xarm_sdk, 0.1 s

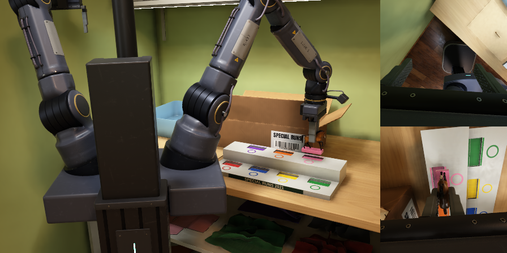R 188 -566 132, 0 0 -100, -81 59 0, 17. L 457 263 504, 0 0 -100, 0 -100 0, 110. Base. Camera -997 -123 565, 95 -3 -30, -4 -100 -4
right.set_servo_cartesian([187.8, -565.8, 132.0, 179.7, 0.0, -126.1])
right.set_gripper_position(130)
left.set_servo_cartesian([457.4, 263.5, 504.2, -180.0, 0.1, 0.0])
left.set_gripper_position(850)
base.move(0.0, 0.0, 0.0)

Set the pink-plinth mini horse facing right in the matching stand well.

right.set_servo_cartesian([188.0, -565.6, 128.8, 179.9, 0.0, -126.0])
right.set_gripper_position(92)
left.set_servo_cartesian([457.0, 263.6, 504.4, -180.0, 0.0, 0.0])
